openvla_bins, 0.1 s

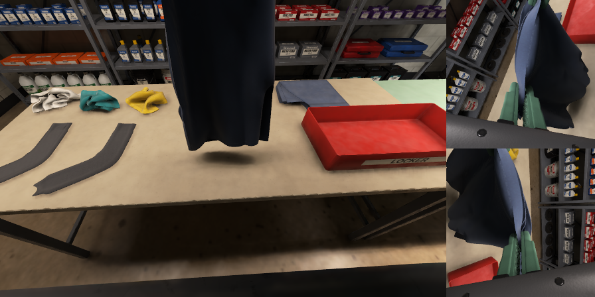R 61 -335 242, -21 3 98, -21 -98 -1, 5. L -72 -306 259, 47 -10 88, 20 98 0, 8. Base. Head -3 49. Camera 1338, 0 -66 -75

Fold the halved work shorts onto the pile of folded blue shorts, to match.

128 128 128 128 128 128 0 128 128 128 128 128 128 11 128 128 128 128 128
